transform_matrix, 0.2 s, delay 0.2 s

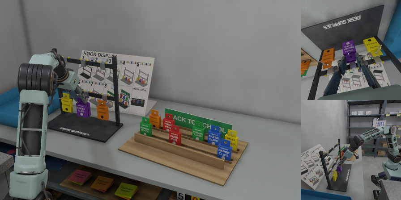R 627 272 150, 58 4 -82, -6 100 1, 34. Base. Camera -437 -622 780, 81 41 -43, 45 -89 -1
matrix: -0.814 -0.058 0.577 0.627 -0.044 0.998 0.039 0.272 -0.579 0.006 -0.815 0.150; gripper: 0.034
base: 0.000 0.000 0.000

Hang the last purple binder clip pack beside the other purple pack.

matrix: -0.811 -0.059 0.582 0.628 -0.044 0.998 0.040 0.272 -0.584 0.007 -0.812 0.149; gripper: 0.052
